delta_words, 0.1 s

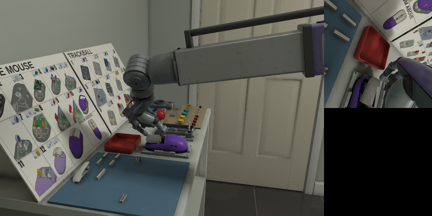R -22 324 808, 55 81 19, -65 28 71, 37, tips 15 9 114, 15 86 115, 7 36 87, -9 32 78, -18 33 70. Base. Camera 371, 0 29 96, 100 -1 0

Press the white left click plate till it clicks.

R down 5 tipaway 0 close 1t501500500m500500500r500500500l500500500 B500500500
